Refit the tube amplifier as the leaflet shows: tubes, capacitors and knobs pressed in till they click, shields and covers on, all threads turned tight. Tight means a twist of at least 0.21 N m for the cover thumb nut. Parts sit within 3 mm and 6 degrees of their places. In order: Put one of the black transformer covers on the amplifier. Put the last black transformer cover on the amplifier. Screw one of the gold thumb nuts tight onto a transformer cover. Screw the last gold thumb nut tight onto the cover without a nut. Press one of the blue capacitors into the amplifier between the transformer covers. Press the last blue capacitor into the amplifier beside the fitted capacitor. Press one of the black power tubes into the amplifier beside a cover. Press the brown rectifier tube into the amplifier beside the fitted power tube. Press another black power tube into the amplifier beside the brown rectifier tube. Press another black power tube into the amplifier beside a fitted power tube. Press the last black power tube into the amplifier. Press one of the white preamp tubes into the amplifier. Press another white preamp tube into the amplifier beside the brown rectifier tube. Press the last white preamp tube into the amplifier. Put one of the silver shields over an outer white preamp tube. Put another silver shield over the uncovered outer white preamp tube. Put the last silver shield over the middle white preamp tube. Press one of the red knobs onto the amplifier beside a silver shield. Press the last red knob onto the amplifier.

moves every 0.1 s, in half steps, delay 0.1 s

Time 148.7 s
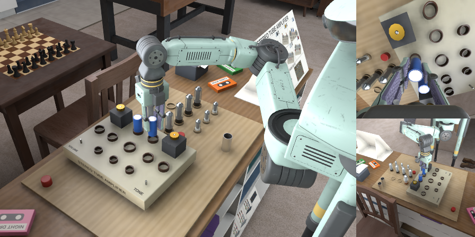C539 R489666449500600500416500446027e574620475

hold
R500508500
R502514500
R502520500
R502520500
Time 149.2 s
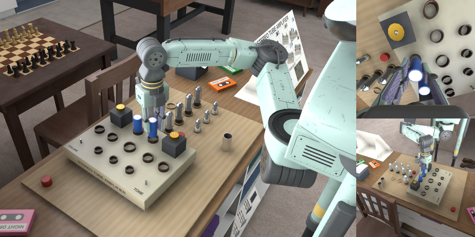C539 R489667449500600500416500446027e574621475

R500522500
R500520500e502502500
R500524500
R500526500
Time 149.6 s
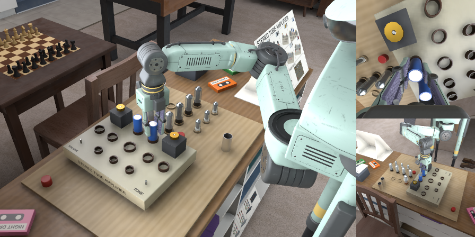C539 R489671449500600500416500446027e575622475

R500526500
R500516500
R500506500
R500496500
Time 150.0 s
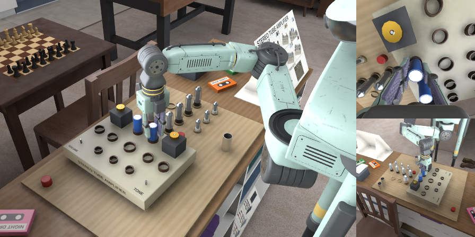C539 R489672449500600500416500446027e575623475

R500494500
hold
hold
R500496500500498500511
R500498500
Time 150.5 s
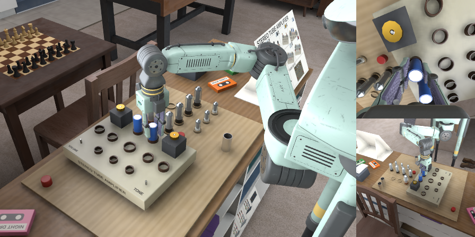C539 R489672449500600500416500446027e575623475

hold
R500502500
hold
hold
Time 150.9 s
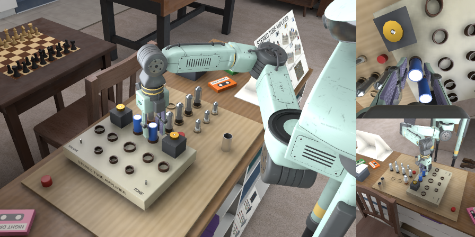C539 R489672449500600500417500445038e575623475

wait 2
R500474500500500500504
R500444502500502500500e500470494
R502416504500506500500e500454490
R506406510500514500500e504450488
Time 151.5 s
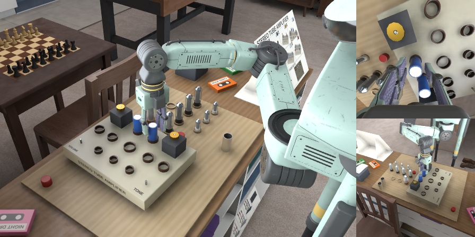C539 R489667450500600500416500445042e574621475

R513436528500536500500e516458488
R521476547500562500500e534472489
R526512557500576500500e542490493
R528522561500578500500e544494493
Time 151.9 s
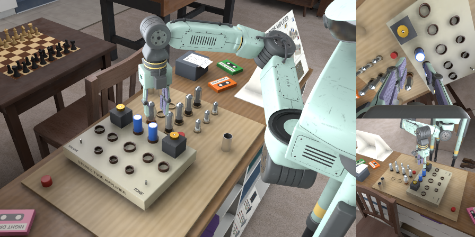C539 R491653453500600500408500460042e578612472

R528526559500578500500e540496493
R526526557500578500500e536496493
R528528559500580500500e534498493
R526530555500572500500e530498493
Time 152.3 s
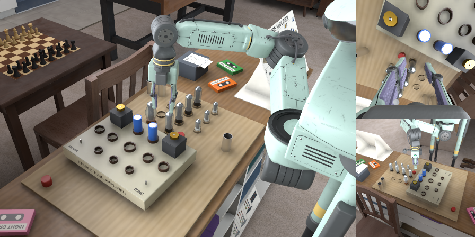C539 R496658465500600500401500515042e586611471

R519536541502552500500e522502495
R511538526502532500500
R504526510500514500500
hold
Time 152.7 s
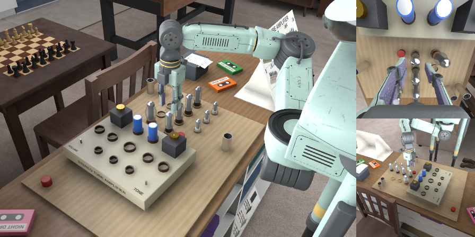C539 R501666476500600500419500558042e591612470

hold
R500500500
R500504500
R502512498
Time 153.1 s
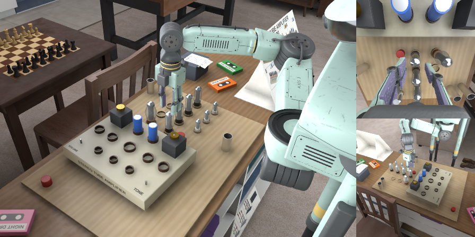C539 R501667476500600500420500560042e591613470

R502524496
R502542496
R500552498e502522506
R500550500e502516504
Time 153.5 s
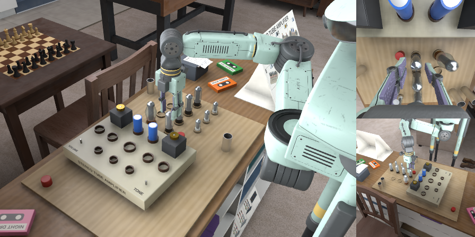C539 R501673475500600500420500559042e592615471

R500540500502500500475
R502526500
R500512500500500500500
hold
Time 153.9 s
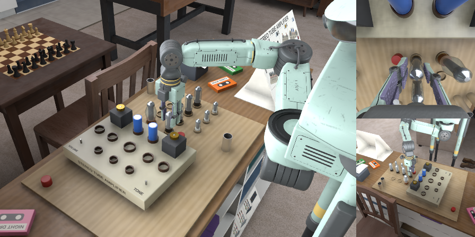C539 R501680475500600500420500560032e592618472

hold
hold
R500476500
R500450500
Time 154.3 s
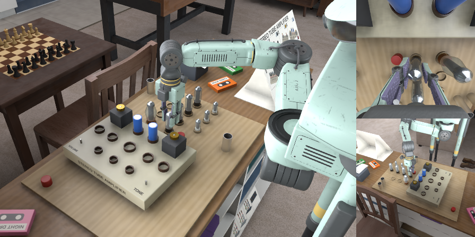C539 R501680476500600500420500560028e592619472

R500422498e500462490
R500408494e496454488
R493400482e490450486
R487400464e482450487
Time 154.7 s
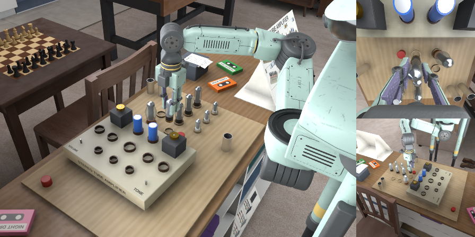C539 R501664475500600500420500560028e592612470

R480418441e476454487
R476436423e470456487
R471456409e464468493
R467470403e452494505
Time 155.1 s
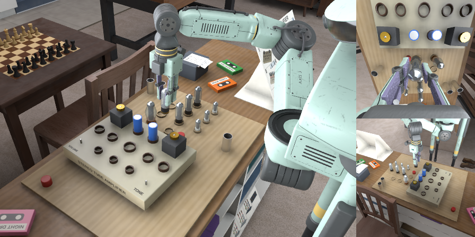C539 R498649464500600500420500560028e587602467

R465478399e444500508
R465486397e442494504
R469502403e436508508
R471526409e436518510
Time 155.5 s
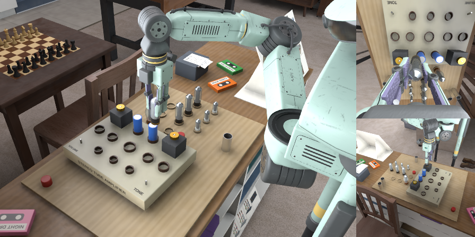C539 R490644441500600501420500560028e576600468

R476556433
R485572456
R493570478
R498552492
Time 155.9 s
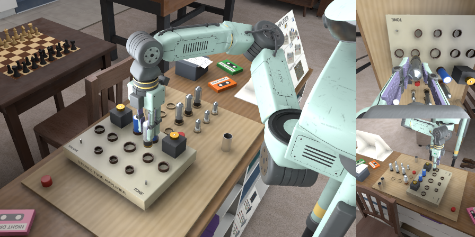C539 R486655428501600500420500560028e566604470

R500528500
hold
R500500500
R500500500
Re504492498
